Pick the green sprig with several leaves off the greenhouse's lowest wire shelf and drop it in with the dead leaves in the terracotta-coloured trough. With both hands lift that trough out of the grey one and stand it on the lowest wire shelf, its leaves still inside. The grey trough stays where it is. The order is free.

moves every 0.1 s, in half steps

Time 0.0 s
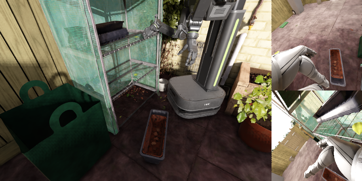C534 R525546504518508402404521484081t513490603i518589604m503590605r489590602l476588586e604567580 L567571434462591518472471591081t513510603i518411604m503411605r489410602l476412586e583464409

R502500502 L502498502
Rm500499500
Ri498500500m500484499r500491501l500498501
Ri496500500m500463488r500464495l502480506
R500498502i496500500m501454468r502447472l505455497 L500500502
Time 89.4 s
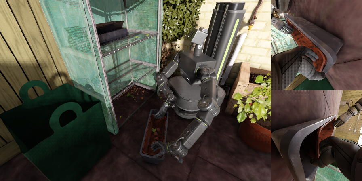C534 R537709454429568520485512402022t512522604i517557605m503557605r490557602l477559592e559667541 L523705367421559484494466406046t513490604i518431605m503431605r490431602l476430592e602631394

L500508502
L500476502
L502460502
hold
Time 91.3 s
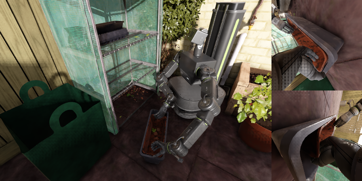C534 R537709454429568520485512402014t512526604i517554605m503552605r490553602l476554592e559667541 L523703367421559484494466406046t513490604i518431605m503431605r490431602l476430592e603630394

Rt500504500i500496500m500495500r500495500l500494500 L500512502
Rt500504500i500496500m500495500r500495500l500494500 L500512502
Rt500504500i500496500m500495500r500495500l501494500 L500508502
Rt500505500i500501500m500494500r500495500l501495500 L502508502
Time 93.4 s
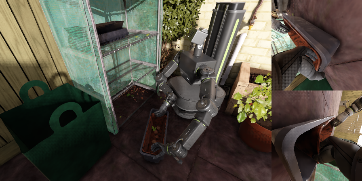C534 R538706456429568519485512402000t514535603i518548605m503545605r490540602l477543592e558667543 L523707366421559484494466406046t513490604i518431605m503431605r490431602l476430592e601633395

R508498530e486496523
R506498526t499515494i499491497e485494519
R505498522t499517492 L502496502t500497500i500503500m500503500r500503500l500502500
Rm500493496 L502486506502502500500t500491500i500505500m500508500r500508500l500508500
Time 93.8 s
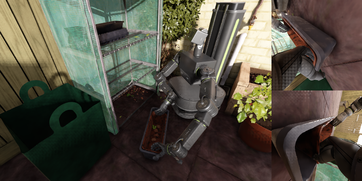C534 R539706460429568519485512402000t514536603i517548605m504545606r490540602l477543592e556667547 L523707367421559484494466406046t513489604i517430605m503432605r490432602l477430592e601633395

Rt499516493i500490496m500492496 L507478510504504500500t500497500i500501500m500504500r500505500l500505500
L509476513506504500500t500495500i500504500m500500499
L511482515508504499500t500496499m500499499
L511492517508504499500t500493499i500506499m500502499r500502500l500502500
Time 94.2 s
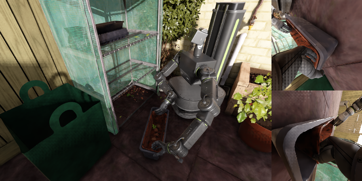C534 R539706461429568519485512402000t514536604i518548605m504545606r490540602l477543592e555667548 L524705369421559487492469405037t513483604i517433605m503434605r490437602l477435592e603631394

L509500513506504500500t500493499i500506499m500504500r500503500l500503500
L507508510t500501501i500502500m500501501r500502500l500502500
L504514504502502500500t500499501i500504501m500504501r500505500l500505500
L502518502t500499501m500505501r500505500l500505500
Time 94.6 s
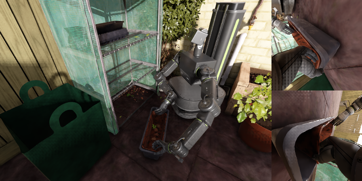C534 R539706461429568519485512402000t514536604i518548605m504544606r490540602l477543592e555667548 L525706370421560490490471405029t513480604i517438605m503437606r490440602l476439592e603632394

L500518502t500499500i500505500m500506500r500505500l500505500
L500516502t501501500i500506500m500506500r500505500l500505500
L500514502i500506500m500506500r500505500l500506500
L500512502i501506500m500506500r500505500l500506500
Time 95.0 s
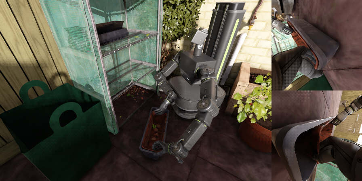C534 R539706461429568519485512402000t514536604i518548605m504544606r490540602l477543592e556667548 L525707370421560490490472404026t510483605i517444606m504445606r490447602l476446592e602634395

Li501501500m500506500r500505500l501506500
Lm500506499r500505500l501506500
Lt502492499i501504499m500502499l500502500
Rt498516493r500498499 Lt502485497i500508498m500503498
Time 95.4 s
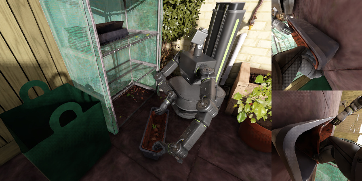C534 R539706461429568519485512402000t514536604i518548605m504544606r490540602l477543592e556667548 L525708370421561491490473404024t511484605i517446606m503448606r490453602l477453592e601634395

Lt503478494i500511496m500505497
L502508500t503475493i500512496m500506497
Lt503476493
hold
hold
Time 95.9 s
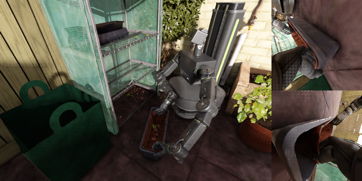C534 R539706461429568519485512402000t514536604i518548605m504544606r489539601l477543592e556667547 L525708370421561491490473404022t511482605i517447605m503448605r490454602l477452592e601634395

hold
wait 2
Lt502477493
hold
hold
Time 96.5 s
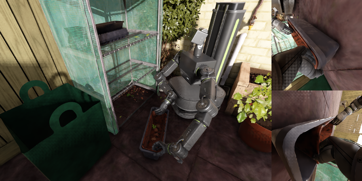C534 R539706461429568519485512402000t514536604i518548605m504544606r489539601l477543592e556667547 L525708370421561491490473404022t511482605i517447605m503448605r490454602l477452592e601634395

Rt497516493r501499500
hold
hold
hold
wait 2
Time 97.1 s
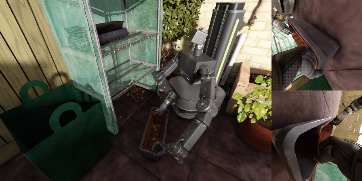C534 R539706461429567519485512402000t514535604i518548605m504544606r490540602l477543592e556667547 L525708370421561491490473404022t511482604i517447605m503448605r490454602l477452592e601634395

hold
hold
hold
hold
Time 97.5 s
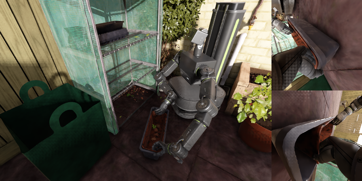C534 R539706461429567519485512402000t514535604i518548605m504544606r490540602l477543592e556667547 L525708370421561491490473404022t511482604i517447605m503448605r490454602l477452592e601634395

hold
hold
Lt502477493
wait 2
Rt496515493r500498499
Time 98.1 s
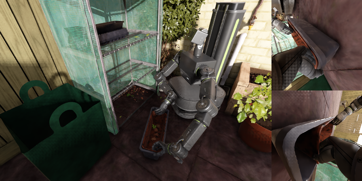C534 R539706461429567519485512402000t514535604i518548605m504544606r490540602l477543592e556667547 L525708370421561491490473404022t511482604i517447605m503448605r490454602l477452592e601634395

hold
hold
Lt501477493
hold
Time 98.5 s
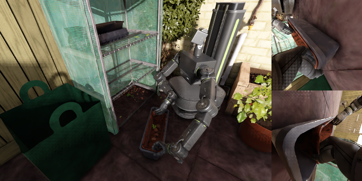C534 R539706461429567519485512402000t513535604i518548605m504544606r490540602l477543592e556667547 L525708370421561491490473404022t511482604i517447605m503448605r490454602l477452592e601634395

hold
hold
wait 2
Lm501507497
hold
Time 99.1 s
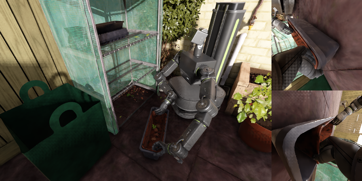C534 R539706461429567519485512402000t513535604i518548605m504544606r490540602l477543592e556667547 L525708370421561491490473404022t511482604i517447605m503448605r490454602l477452592e601634395

hold
hold
hold
hold
hold
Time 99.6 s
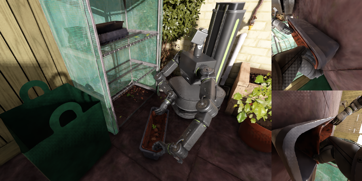C534 R539706461429567519485512402000t513535604i518548605m504544606r490540602l477543592e556667547 L525708370421561491490473404022t511482604i517447605m503448605r490454602l477452592e601634395

hold
hold
hold
hold
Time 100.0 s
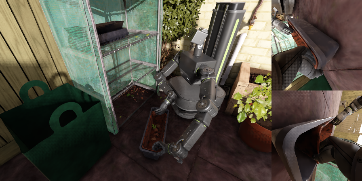C534 R539706461429567519485512402000t513535604i518548605m504544606r490540602l477543592e556667547 L525708370421561491490473404022t511482604i517447605m503448605r490454602l477452592e601634395

hold
hold
R500500498 L502506498
R498500494 L502504494
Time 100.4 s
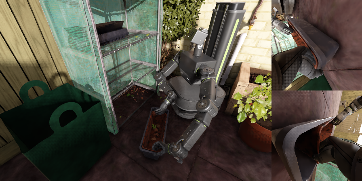C534 R539706461429567519485512402000t513535604i518548605m504544606r490539602l477543592e556667547 L525708370421561491490473404022t511482604i517447605m503448605r490454602l477452592e601634395

R497500488 L503502488494500502500
R497498484e513506487 L503500482
R495498480e517510483 L502500476494498502500t501479494i500512496
R494498476e521512481 L502500474494498502500
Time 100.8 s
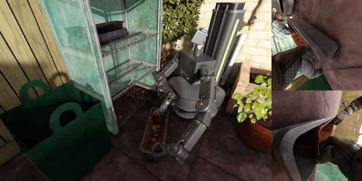C534 R538706459429567519485512402000t513535604i518547605m504544605r490539602l477543592e557667546 L525708369421560490490472404020t511480604i517447605m504448605r490454602l477452592e600635396

R494498476e517508479 L502500472494498502500
R494498476 L502500474t501480494
R495498482 L502500478
R497498488 L501500484494498502500t500485496i501509497m500506497
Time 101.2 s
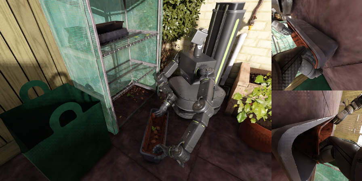C534 R537706455429568519485512402000t513535604i518547605m504544605r490539602l477543592e559668542 L525708364421560489491471405020t511479604i516446605m504448605r490454602l477452592e597638398

L501500490t500495499i500503499m500502499
R500500498 Lt500501500i500499500m500499500r500499500
Lt500502500m500499500r500498500l500498500
R500500500 Lt500502500i500499500m500498500r500497500l500497500
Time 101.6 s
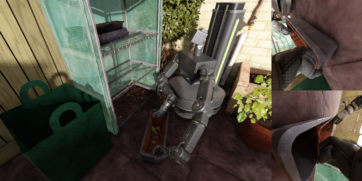C534 R537706454429567519485512402000t513535604i518547605m504544605r490539602l477543592e559668542 L525708363421560487492470405024t512481604i516443606m503446606r490452602l477451592e597639398

R500498500 Lt500503500i500499500m500498500r500497500l500496500
Lt500505500i500495500m500493500r500493500l500493500
Lt500509500i501489499m500488499r500483500l500485500
Lt501511500i502483499m500485500r500479500l500482500
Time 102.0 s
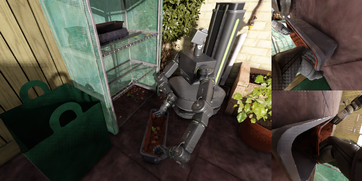C534 R537706454429567519485512402000t513535604i518547605m504544605r490539602l477543592e559668542 L525707362421560487493469405039t512488604i516436605m503436605r490439603l476438592e597639398

Lt501507500i502484499l500485500
Li503487499
Li503492499l500497499
hold
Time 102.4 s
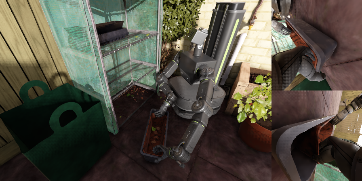C534 R537706454429567519485512402000t513534604i517547605m504544605r490539602l477543592e559668542 L525707362421560487492469405055t512493604i518423604m503428606r490428602l477427592e597639398

Li502499500
Li501500500
L502500502i501502500
L502498502i500502500
L500492504496500500500i500502501
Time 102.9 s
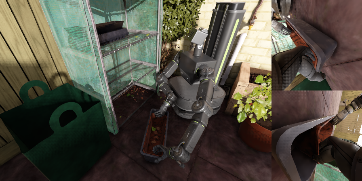C534 R537706454429567519485512402000t513534604i517547605m504544605r490539602l477543592e559668542 L525707363421560487492469405054t512493604i519425605m503428606r490428602l476427591e597639398

L499486508494498500500i500502501
L497482510i500502500
L495480514494498502500i500502500
L493484517
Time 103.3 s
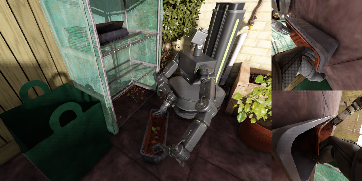C534 R537706454429567519485512402000t513535604i517547605m504544605r490539602l477543592e559668542 L525706363421559485493467406053t512493604i518427605m503428606r490428602l476427591e601634395

L491490519i499501500
L493494519
L493496517
L495500512
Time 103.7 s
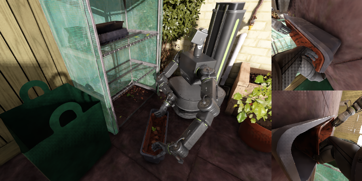C534 R537706454429567519485512402000t513535604i517547605m504544605r490539602l477543592e559668542 L523705366421559484494466406052t512493604i517428605m503428606r490428602l476427591e603631394

L497506508
L498510506
L500512504
L500512502
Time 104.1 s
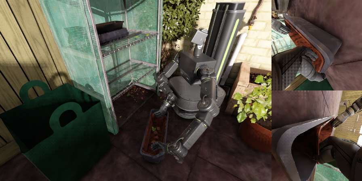C534 R537706454429567519485512402000t513535604i517547605m504544605r490539602l477543592e559668542 L523706367421559484493466406052t512493604i517428605m503428606r490428602l476427591e602632394

Rt495516493 L500510502
hold
hold
hold
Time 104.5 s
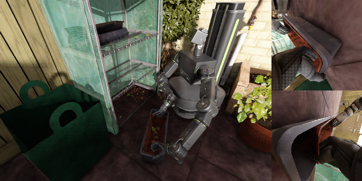C534 R537706454429567519485512402000t513534604i517547605m504544605r490539602l477543592e559668542 L523708367421559484494466406052t512493604i517428605m503428606r490428602l476427591e601633395

hold
L500494502t501499501
L502490504e498490498
L503490508t502499501
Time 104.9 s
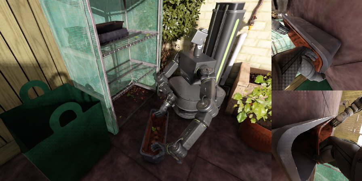C534 R537706454429567519485512402000t513534604i517547605m504544605r490539602l477543592e559668542 L523707367421559484493466406053t512494605i517428605m503428606r490428602l476427591e602633395

L503492510
L503500508
L502504504t500500499
L500506504
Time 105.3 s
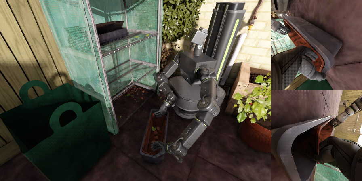C534 R537706454429567519485512402000t513534604i517547605m504544605r490539602l477543592e559668542 L523707368421559484494466406053t513494605i517428605m503428606r490428602l476427591e602631394

hold
R500498504 Lt501498500
R503498510
R505498518e491498515 Lt502497500
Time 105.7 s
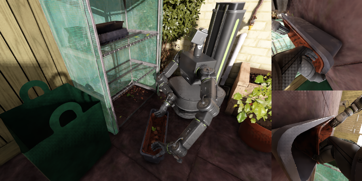C534 R537706454429567519485512402000t513535604i517547605m504544605r490540602l477543592e559668542 L523708369421559484494466406054t511495604i517428605m503428606r490428602l476427591e602632394

R508500526e485494519 Lt502497500
R508500530e482492523 Lt503498501
R508500532e482490523
R508498528 Lt500501500
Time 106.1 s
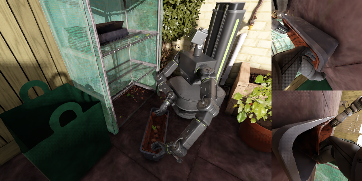C534 R538706458429567519485512402000t513535604i517547605m504544605r490540602l477543592e557667546 L523708369421559484493466406051t513492605i517428605m503428606r490428602l476427591e602632395

R505498522
hold
hold
Rt497515493
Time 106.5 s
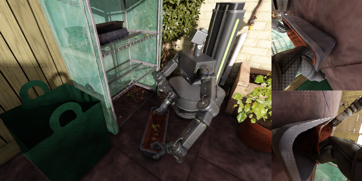C534 R539706461429567519485512402000t513535604i517547605m504544605r490540602l477543592e556667548 L523708369421559484493466406052t513493604i517428605m503428606r490428602l476427591e602632395

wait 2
L502490500
L502484500
R500498496 L502482500
R497498490 L500484502
